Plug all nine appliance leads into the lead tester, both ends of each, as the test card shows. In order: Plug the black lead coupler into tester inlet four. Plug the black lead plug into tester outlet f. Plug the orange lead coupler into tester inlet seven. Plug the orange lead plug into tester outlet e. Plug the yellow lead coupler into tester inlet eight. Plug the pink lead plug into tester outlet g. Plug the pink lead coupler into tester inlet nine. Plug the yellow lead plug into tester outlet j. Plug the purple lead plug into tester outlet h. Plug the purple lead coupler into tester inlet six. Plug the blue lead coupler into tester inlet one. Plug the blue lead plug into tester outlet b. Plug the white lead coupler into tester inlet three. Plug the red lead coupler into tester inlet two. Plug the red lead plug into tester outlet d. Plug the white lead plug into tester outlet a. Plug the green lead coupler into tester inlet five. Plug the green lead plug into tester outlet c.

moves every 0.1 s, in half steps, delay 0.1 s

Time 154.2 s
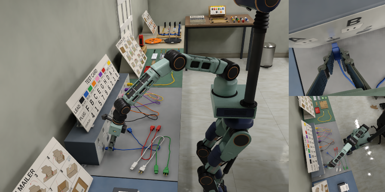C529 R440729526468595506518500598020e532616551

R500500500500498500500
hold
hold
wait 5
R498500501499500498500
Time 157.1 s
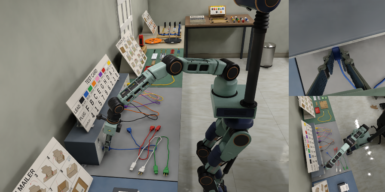C529 R435729526471596504517500599020e528623554

R500494500500500500507
R508474499
R522450500500502500500
R535424514501512502500
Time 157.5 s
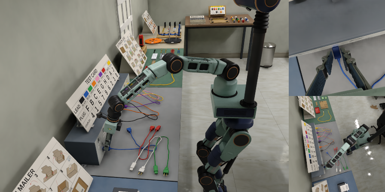C529 R436725527471596504517501599027e529621554

R549412533501524504500
R558426561501544504500
R559450587504560505500
R553476604504566505500
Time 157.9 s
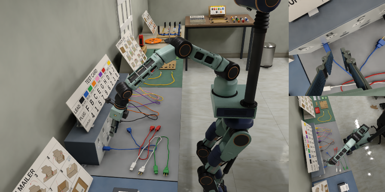C529 R447708537470595512540501591027e539601554

R549494612504568505500
R548510614506568504500
R546524609508566503500
R540550594508564503500e483528485
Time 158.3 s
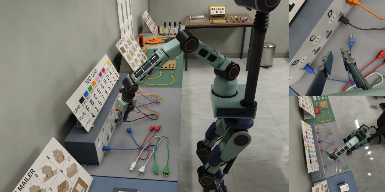C529 R457708561476593529580501561027e546593552

R531572574507556502500
R517572543506534500500
R508558514504514500500
R503532501
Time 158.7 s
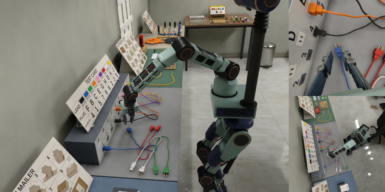C529 R463721574487591540595500531027e541601549

R500508500500500500500
hold
hold
R498526505500500500508
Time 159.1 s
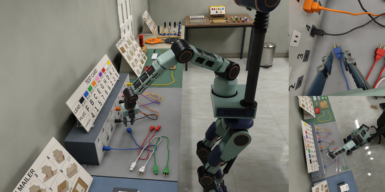C529 R463724574487591540595500530027e540604548

R496552512500502500500
R496560512
R498548507
R499528503
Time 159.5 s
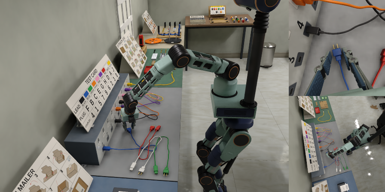C529 R463734576488591540596500529035e536610548

hold
hold
hold
R500500500500500500465
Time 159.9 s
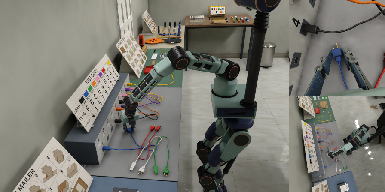C529 R462736576487591540596500529035e535612547

hold
hold
hold
hold
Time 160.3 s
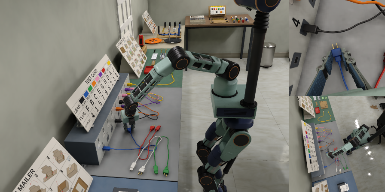C529 R462736576488591540596500529027e535612547

hold
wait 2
R500474496
R500446489500496500500
R499426475500476500500
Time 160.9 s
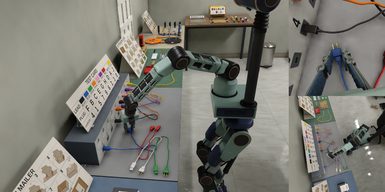C529 R462734576487591540596500529026e536611547

R497422458501454497500
R492432439502442499500
R487452426502438499500
R484470414502436499500
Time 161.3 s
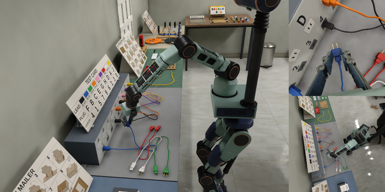C529 R461718567476591535583500556026e544597548

R485482411500436500500
R482486408498436501500
R475488413500438500500
R455492427500446500500
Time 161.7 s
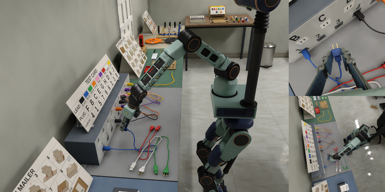C529 R458713548462590520546500589026e548591550

R436494450498460501500
R441498480497480499500
R454500498
R472502504
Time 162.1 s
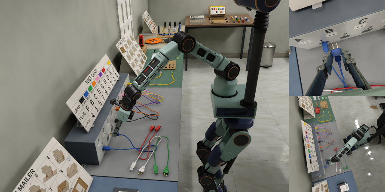C529 R446712536459591508517499599026e542596556

R484502504
R493500503
hold
hold
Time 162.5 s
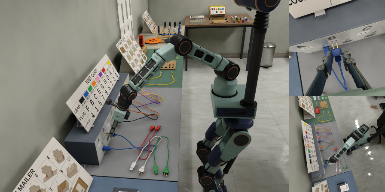C529 R442712537458591507517500599026e539598557

hold
R498500501
R494500502499500498500
R491500504499498496500
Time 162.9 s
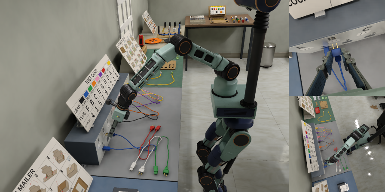C529 R442712537458591507517500599026e539599557

R491500504
R490500502
R490500502
R488500502
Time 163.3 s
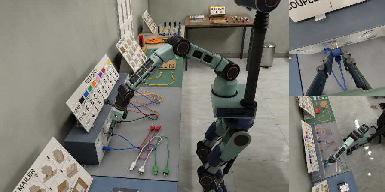C529 R439712537460591506516501599026e537600559

R486500503
R486500503
R486500503
R482500505
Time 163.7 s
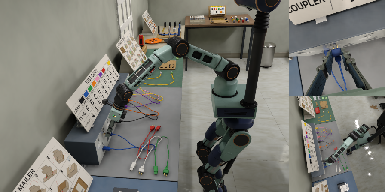C529 R438712537460592506516501599026e536602559

R484500504
R481500505
R479500506
R477500507
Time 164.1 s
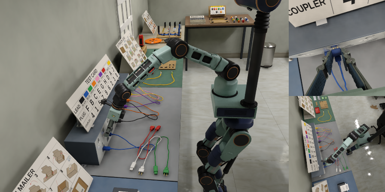C529 R437712538461592506516500599026e535603560

R481500505
R493500503
R497500503
R499500503
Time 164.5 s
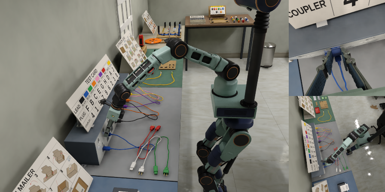C529 R436712538460592506516501599026e535604560

hold
hold
R499500503502500499510
R499500503502500499507
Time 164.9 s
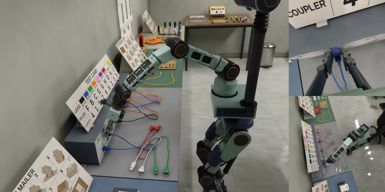C529 R436712538460591506516501599026e535603560

R498500501
hold
R503496497
R517478494
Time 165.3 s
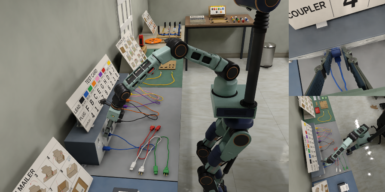C529 R435712538460592506516500599033e535604560

R535462486500498500500
R556454468501486502500e539442506
R569462450500470500500e542440514
R565480445500454500500e531452525
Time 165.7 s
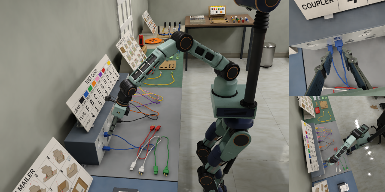C529 R445704533459591503508500600033e541595560

R558496444500442500500
R551506444502436499500
R549508443502436499500
R548516441499436498500
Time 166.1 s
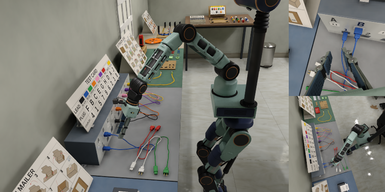C529 R458703520461591486464499593033e545587566

R547522443499436498500
R543532445499434498500
R539542451497436499500
R532556460497438499500
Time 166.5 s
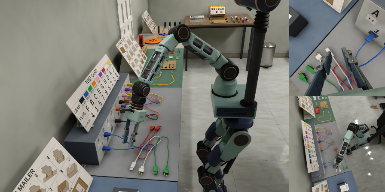C529 R468709507473591469424499565033e540591576

R525566471499444498500
R515564483499464498500
R504550494498484501500
R502526499
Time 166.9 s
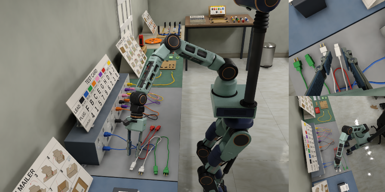C529 R473722502485591461407501536033e530605584

R501508502
hold
hold
R496526495502502499496
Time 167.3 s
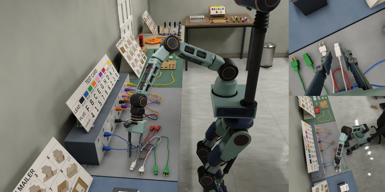C529 R473724502485591460406500535033e528608584

R494550490506502498500
R494560490
R496552495
R499528498
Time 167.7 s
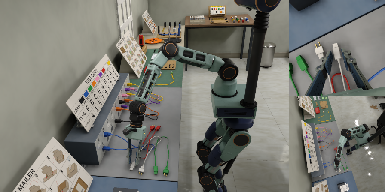C529 R472734500486592463407501536029e526613580

hold
hold
hold
R500502500502500499471
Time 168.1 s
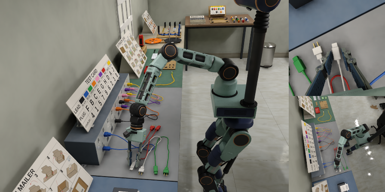C529 R472736500486592463407500536029e525616579

hold
R500500500
hold
hold
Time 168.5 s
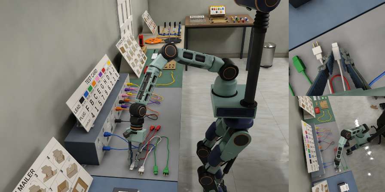C529 R472736500486592464407500536020e525616578

hold
hold
R499474503
R499446509498504501500
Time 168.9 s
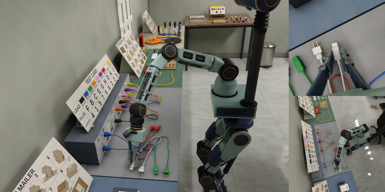C529 R472736500486592464407500536020e525616578

R497418520498516501500
R494406534498530501500
R489414560500544500500
R484428586498556501500
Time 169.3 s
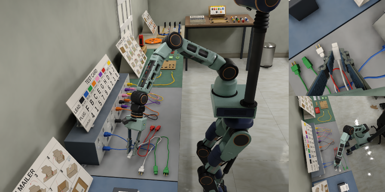C529 R470718506479591465414500551020e532602581

R480452604498560501500
R479474613498560501500
R480492615498560501500
R483502618499560503500
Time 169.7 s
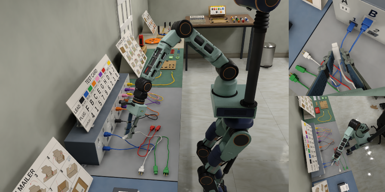C529 R466709530465591476445500584020e544586581

R488514620501562502500
R491526617501562502500
R487542610501562502500
R478554598501556502500
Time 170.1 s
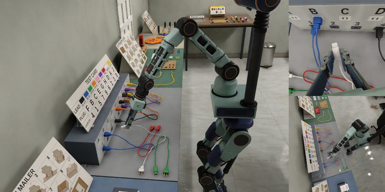C529 R463713556457590494490501599020e549582575

R458566570503540501500
R442572539503524501500
R446554516503510501500
R462526506501502502500
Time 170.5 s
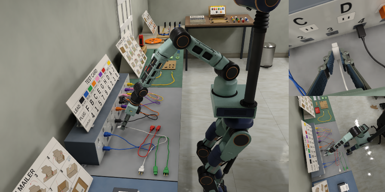C529 R454727570457590507517500599020e540593566

R475508503
R485504499
R491502499
hold
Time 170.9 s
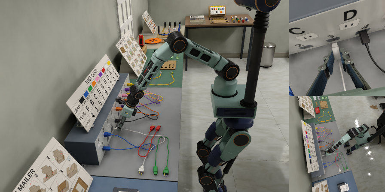C529 R449729570456589507517500599020e536598567

hold
hold
R497500499
R493500498
R489500500499500498500
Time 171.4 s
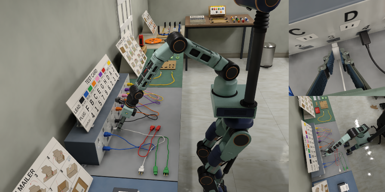C529 R448729570456589507517500599020e536598567

R490500502
R491500504
R490500502
R490500502
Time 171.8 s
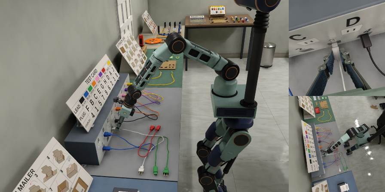C529 R446729570457590507517500599020e535600569

R490500502
R487500501
R485500501
R484500502
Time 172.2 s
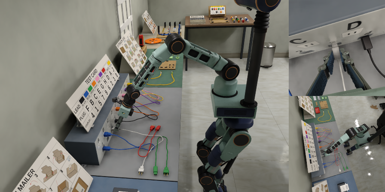C529 R444729571457590507517500599020e534601570

R482500503
R480500503
R476500505
hold
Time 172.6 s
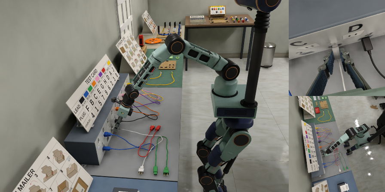C529 R443729571458591507517500599020e533602570

R484500502
R494498500
R498500501
hold
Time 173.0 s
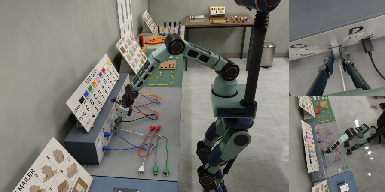C529 R442729571457590507517500599020e533602570

R498498501
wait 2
R498498501500500500510
R500500500500500500507
R500500500
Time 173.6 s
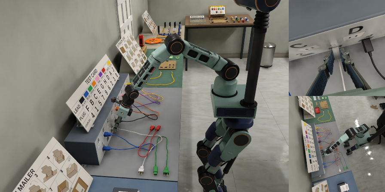C529 R442729571457590507517500599021e533602570

hold
R502496499
R512474498e513478506
R525450497500502500500e530456501
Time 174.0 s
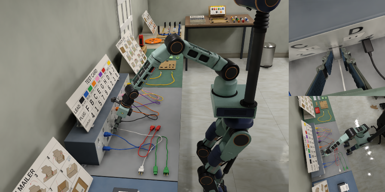C529 R442728571457590507517501599027e533601570

R542430497500516500500e549442477
R556426496500532500500e561440453
R561442498500548500500
R563464502499560498500
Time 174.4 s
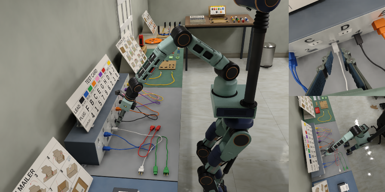C529 R451715570457590512529501596027e543590566

R563480502501566497500
R565490503501566497500
R567500502500568500500
R568506504500568500500
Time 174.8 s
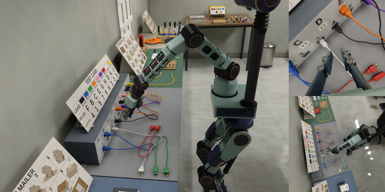C529 R465709571468590529569501573027e553587550

R568512504501566497500
R568512504501566497500
R568514504499566498500
R565514503500566500500
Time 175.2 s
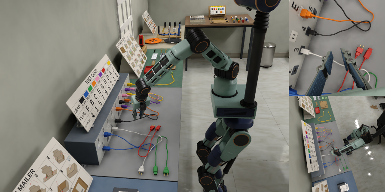C529 R480711572486590541595501530027e557590540

R565518503500564500500
R565522503499564498500
R566528505499564498500
R561534502499556498500
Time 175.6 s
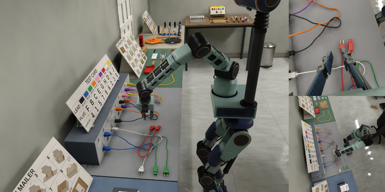C529 R495714572508590542598501480027e556594535

R546542502499538498500
R525542503500516500500
R510526503500504500500
hold
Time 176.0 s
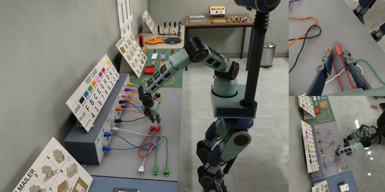C529 R505723573520590538588501452027e554599534

R499500498
hold
hold
R501500504
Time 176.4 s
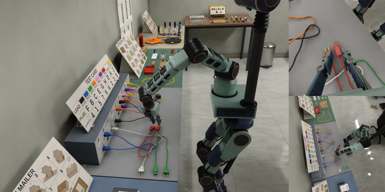C529 R505724573520590538588501452027e553599534

R508510516498498501500
R517522528496494501500
R522532534496490500500
R519536533496490500500
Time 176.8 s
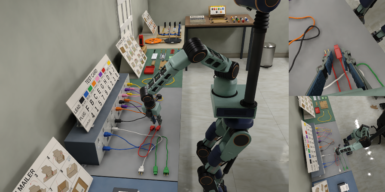C529 R507726576519591537589501454027e553599535

R512540521496494501500
R504538505
R500526494
R497510486
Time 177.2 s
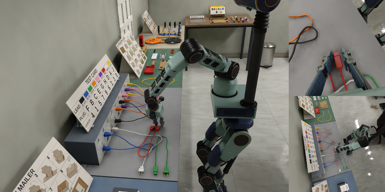C529 R510734581517592536591500458027e549601537

R495502481
R492500479
R489500483
R489500487
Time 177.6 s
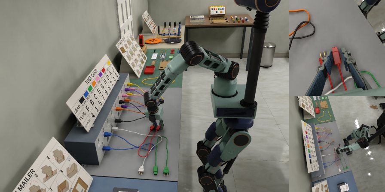C529 R509736577516592536591500458027e549603535

R493500492
hold
hold
hold
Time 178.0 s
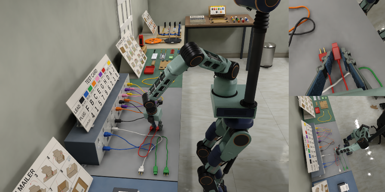C529 R507736575516592536591500458027e549604534

R500500500500498500473
hold
hold
hold
hold
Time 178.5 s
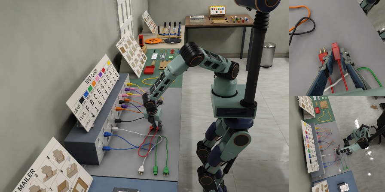C529 R507736575516592536591500459020e549603534

hold
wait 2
R497474499
R495446498500496500500
R488422492502478499500
